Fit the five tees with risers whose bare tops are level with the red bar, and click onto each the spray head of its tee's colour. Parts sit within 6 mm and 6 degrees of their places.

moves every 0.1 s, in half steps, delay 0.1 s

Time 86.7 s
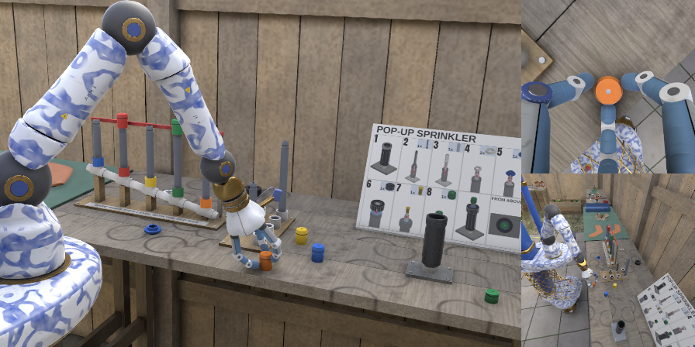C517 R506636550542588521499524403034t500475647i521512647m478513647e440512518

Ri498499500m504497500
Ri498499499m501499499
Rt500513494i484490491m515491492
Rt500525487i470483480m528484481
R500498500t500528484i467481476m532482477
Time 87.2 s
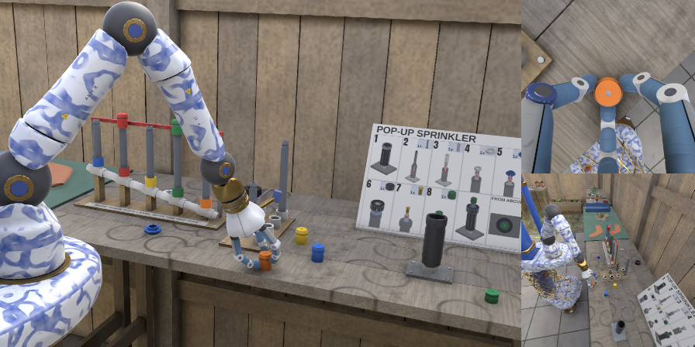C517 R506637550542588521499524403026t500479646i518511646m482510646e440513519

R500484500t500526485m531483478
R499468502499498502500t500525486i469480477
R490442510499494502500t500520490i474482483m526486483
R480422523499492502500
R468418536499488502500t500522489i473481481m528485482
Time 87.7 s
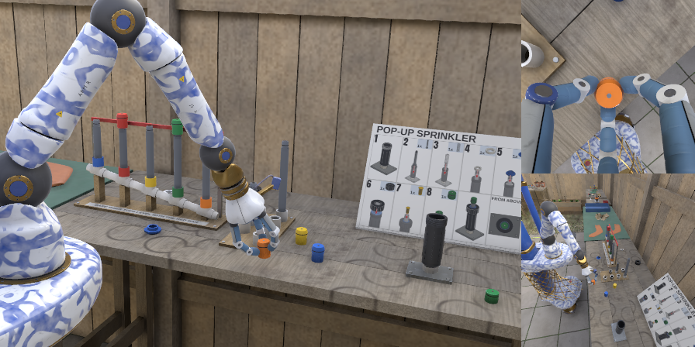C517 R504627552541589521501523403025t500480646i517512646m482510646e436509515

R458424548500482500500t500525486i469479477m531483478
R453428555502480501500t500528484i467477473m534481474
R450432558502478501500t500529482i465477471m535481472
R451436561500476500500
R448438561499474502500t500529483
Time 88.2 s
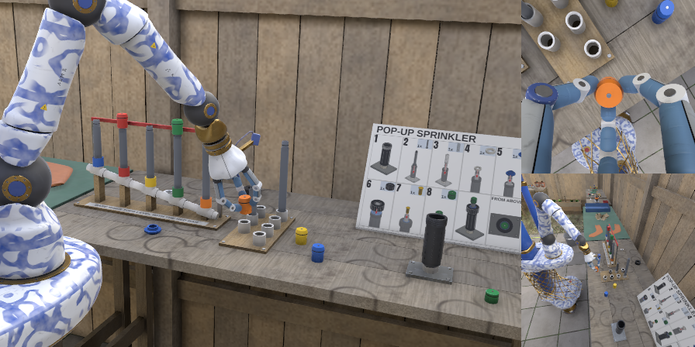C517 R492607566536589528519523404024t500480645i517511646m483510646e420500510

R447438563500472503500
R448438564502472501500
R450442565499474502500
R450442568498474503500
R452444572492476507500
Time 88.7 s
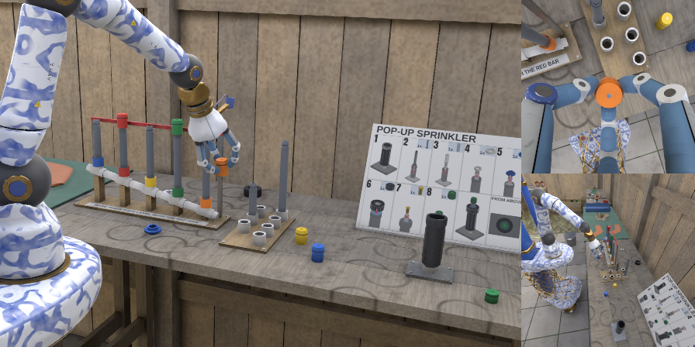C517 R476590584527590535542521412024t500481645i517511646m483510646e410498509

R454444573488478509500e522508517
R459446577484478511500
R464448576484482511500
R473458578487486507500
R482470572491490505500
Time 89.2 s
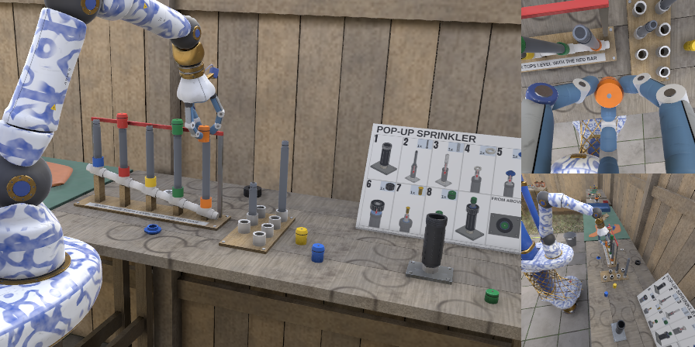C517 R465576602514595528557515419024t500481645i517511646m483510646e416500516

R494482554496494502500t500528483i465476471
R502492534500496500500t500526485i468477474m532482475
R503498515t500520490i474480482m526486483
hold
Ri474481482
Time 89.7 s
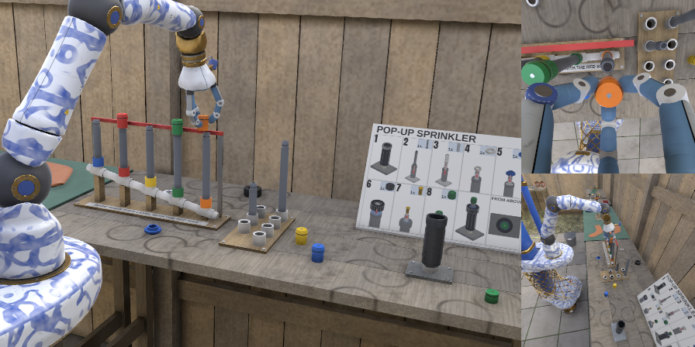C517 R463571615511596524561513422024t500480646i518511646m483510646e423506525

Rm525487484
R500500503
R503500512507500498500
R507502523511500496500
R507506520511500496500
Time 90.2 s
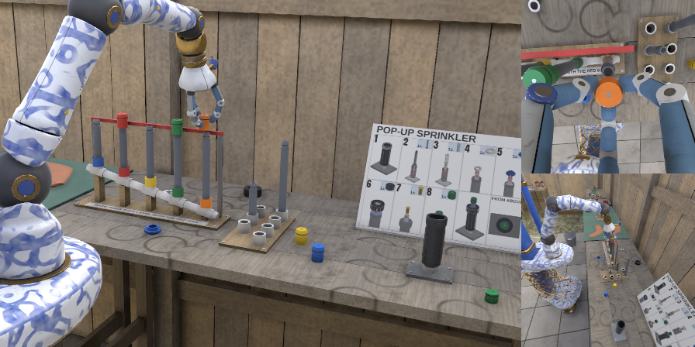C517 R463571617512595528561515422024t500480646i518511646m484510646e423506525

R506510515510500497500
R502512507507500498500
R500514503
R500514500
R501514498
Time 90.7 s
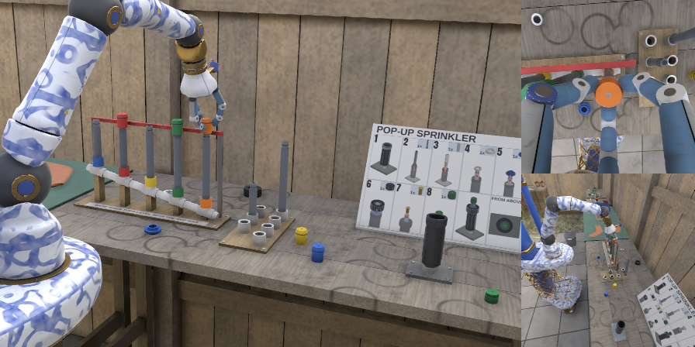C517 R465575620514593533561518423024t500480646i518511646m484510646e423506525

R498510499
Rt500522488i472480480m526486482
R500504500t500525486i469479477m529484479
Rt500528484i466478473m532482476
R500504500t500529483i464477471m533481474
R500512500
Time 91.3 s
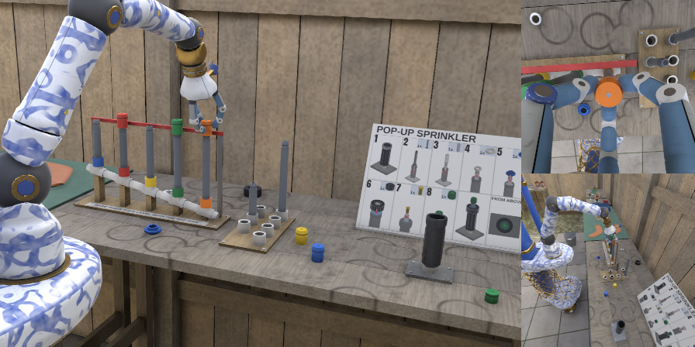C517 R465576620514593533561518423024t500480646i518510646m484510645e423506525

R500518500
R500514503
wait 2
R500506500t500523488i472482481m526485482
R500504500t500508496i489493495m510494495
Rt500499500i500500501m499500500
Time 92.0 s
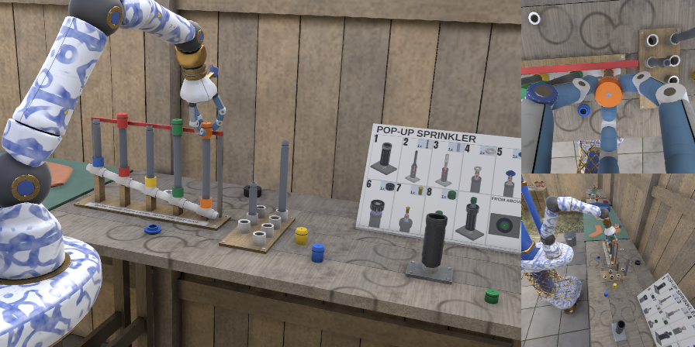C517 R465578620514593533561518423024t500480646i519510646m484510645e423506526

R500502503t500499500i501500500m499501500
R500500500t500499500i501501500m499501500
R500498500t500499500i501501500m498501500
R500496500t500495500i504503499m494503500
R500494500t500488500i509506500m489506501
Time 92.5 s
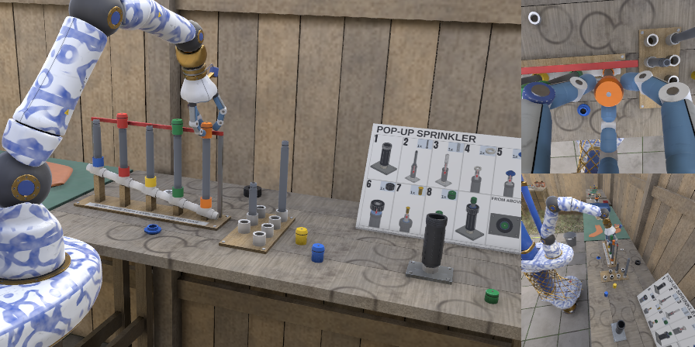C517 R465577620514593533561518423030t500477646i521512647m482511646e423506526

R500480497t500490500i508505500
R505466494500502500500
R525454487504506498500
R550454478507510498500
R572484465508514496500m499500500e511498476
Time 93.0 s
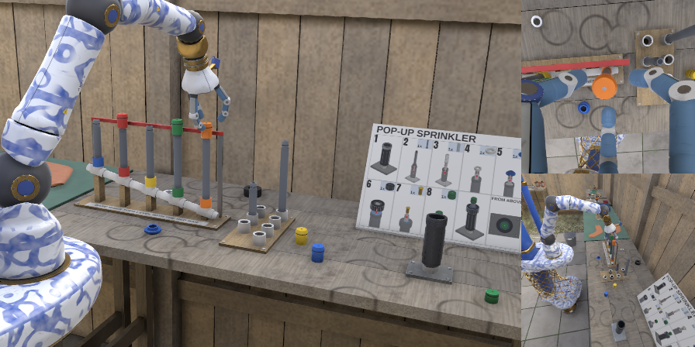C517 R467570618515593534560519422051t500466646i529517647m472517647e422505524

R587518459510518493500e517500475
R587544456510520493500
R580556458508522493500
R576566460505524496500
R573572460501524498500
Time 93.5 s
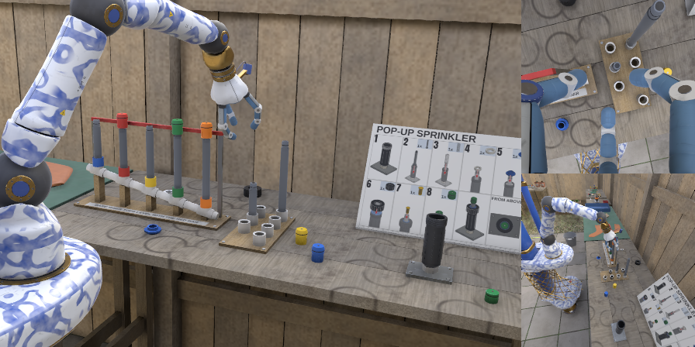C517 R489576608526589538547523415052t500466646i530517647m471517647e427505519

R569576462498524499500
R565576464501524498500
R564580466501524498500
R561582466498522499500
R559584470498520499500e544536519
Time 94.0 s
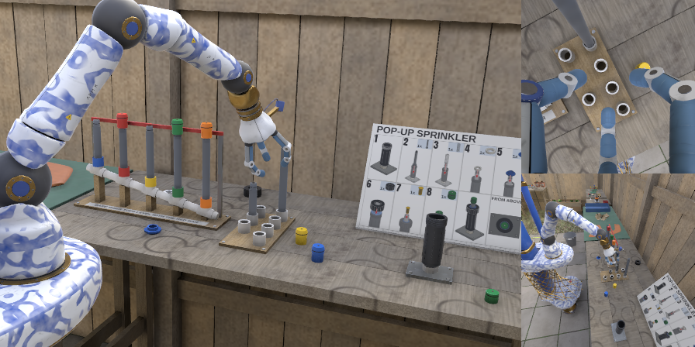C517 R509597597534588532526524407052t500466646i530517647m471517647e436511523

R558586471500518500500
R554582473501514498500
R544574479500510497500
R529554485498506499500
R518534493
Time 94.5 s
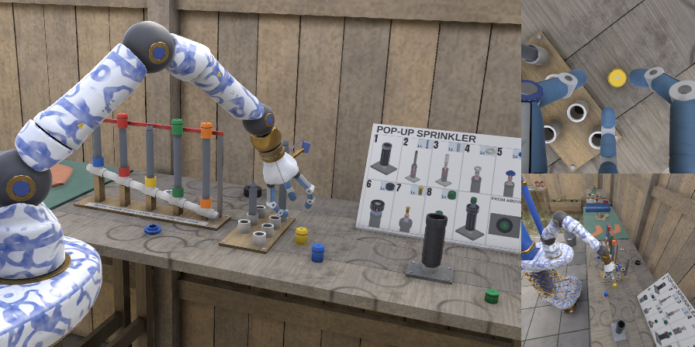C517 R525620590539588526512524404052t500466646i530517647m471517647e448522528

R507516498501502498500
hold
hold
hold
R504518498t500502500i497499500m502499500
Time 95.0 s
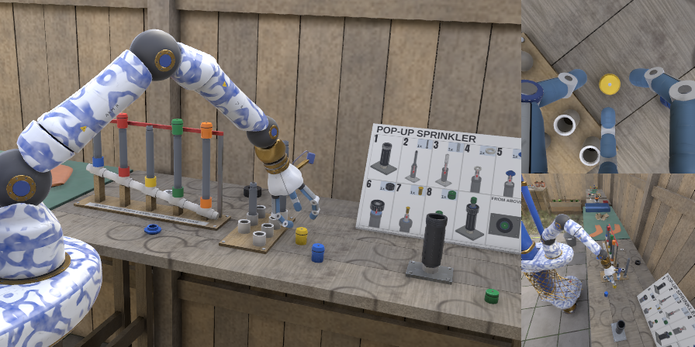C517 R527624589540588526510524403052t500466646i530517647m471517647e450525529

R508536499t500504500i496498500m504497500
R507544500i496498500
R500540500t500504500i496497500m504497500
R497530500t500504500i496497500m504498500
R500522500t500504500i496497500m504498500
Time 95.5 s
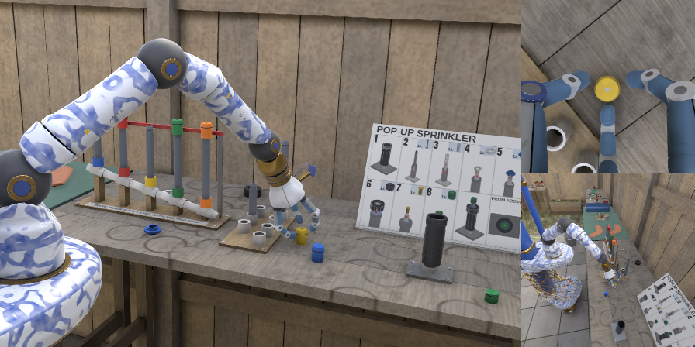C517 R528633589540588526510524403043t500470646i526515647m475514647e452530531

R500514500t500504500i496498500m504498500
R500506500t500504500i495498500m504498500
Rt500504500i495498500m504498500
R500500500t500504500i495497500m504498500
Rt500499500i500499500m502499500
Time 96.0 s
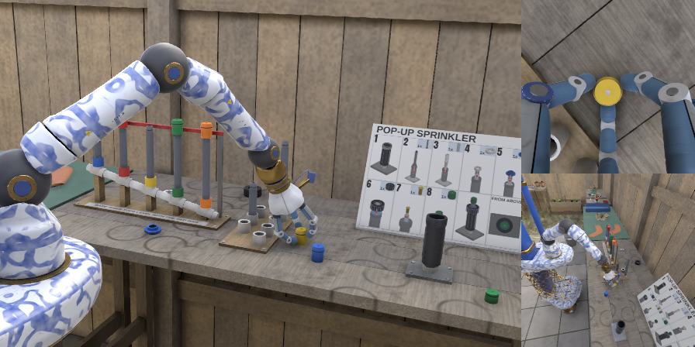C517 R528637589540588526510524403031t500476646i520512647m480511647e453531532

Rt500511495i485491492m514492492
R500498500499500502500t500523489i472484481m527484482
R500486500t500531482i463479470m535480471
R499470502499500502500i466479473m534481473
R487458507499498502500
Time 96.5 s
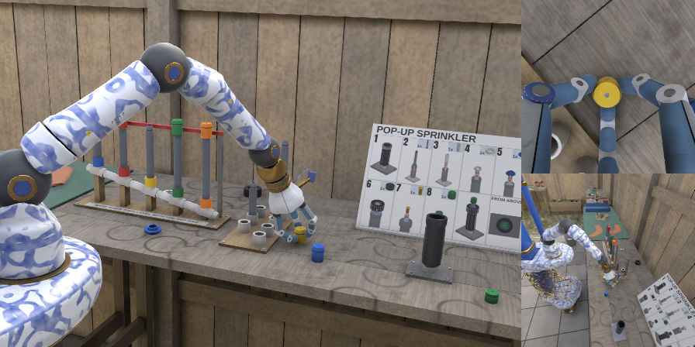C517 R528635589539588525510523403025t500478646i516511645m482510646e453531532

R473454515499496502500t500528484
R452448526499492502500i469478474m535481472e469462491
R433442534500490500500e459456491
R424440533500488500500
R418444531499486502500
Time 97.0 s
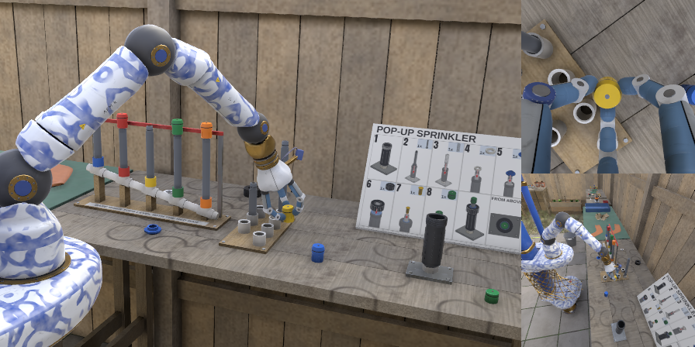C517 R520624593537589526514523404024t500479645i516511645m482510646e445522530

R416446527499486502500
R413448524500484500500
R413452519500482500500
R411454515500480503500
R408456508500480503500
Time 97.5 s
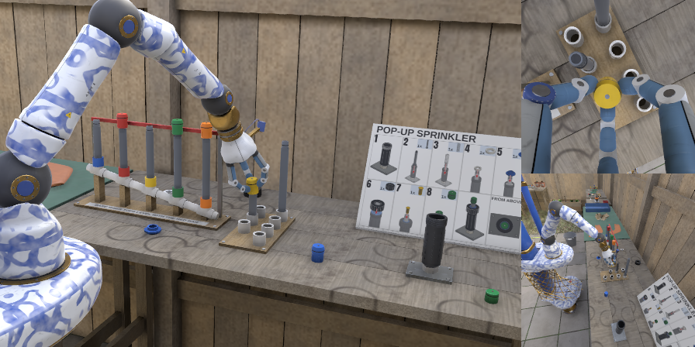C517 R494607601534589532529523407024t500479645i516511645m482510646e430509526

R408458502499480502500i469477475
R406460501499480502500
R405462502499480502500
R405462505499480502500
R406460514500480503500
